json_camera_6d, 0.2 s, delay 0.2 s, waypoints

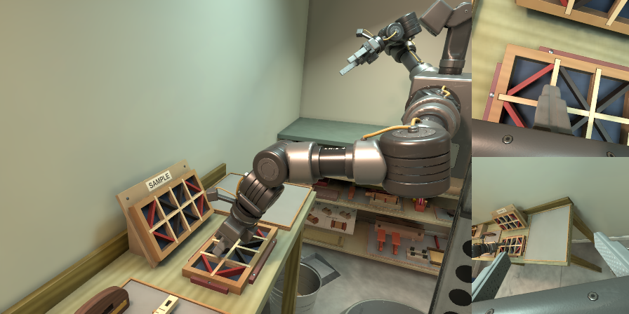R 430 -352 1254, -81 59 0, 8 11 99, 110. L -41 225 781, -46 76 47, 41 -29 87, 0. Camera 509, 2 -95 -32
{"right": {"position": [0.430, -0.352, 1.254], "rotation": [-0.583, -0.801, 0.136, 0.081, 0.109, 0.991], "gripper": 0.110}, "left": {"position": [-0.041, 0.225, 0.781], "rotation": [-0.791, -0.586, 0.175, 0.406, -0.290, 0.867], "gripper": 0.000}}

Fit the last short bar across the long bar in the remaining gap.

{"right": {"position": [0.430, -0.352, 1.254], "rotation": [-0.583, -0.801, 0.136, 0.081, 0.109, 0.991], "gripper": 0.110}, "left": {"position": [-0.019, 0.235, 0.746], "rotation": [-0.787, -0.592, 0.172, 0.403, -0.282, 0.871], "gripper": 0.000}}
